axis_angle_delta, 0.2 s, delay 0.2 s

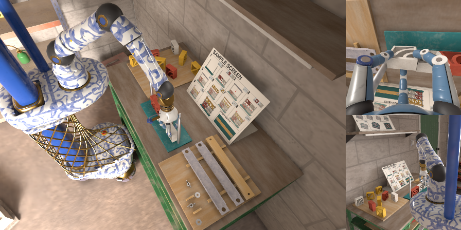R 378 -428 91, 2 -14 -99, 50 86 -11, 45, tips 0 -33 147, 29 16 147, -22 13 148. Base. Camera 116 -928 992, 28 51 -81, 88 -48 0

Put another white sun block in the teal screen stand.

position: 1.4 0.1 -0.5; rotation: -0.63 -0.76 -0.16 0.1; gripper: 3.0; thumb: 0.0 0.5 -0.1; index: -0.8 0.2 -0.2; middle: 1.5 -0.9 -0.7
base: 0.0 0.0 0.0
